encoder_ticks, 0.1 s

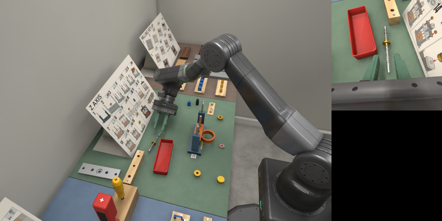R joints 30 69 51 45 86 -127, 618 -198 53, 9 76 -64, 99 -13 -1, 28. Torso joints 481. Base. Camera 382 483 811, 21 -71 -67, -96 -27 -2
2393,2833,2630,2558,3030,604,28,481,0,0,2048

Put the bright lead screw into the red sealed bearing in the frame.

2393,2844,2627,2558,3025,599,28,481,0,0,2048
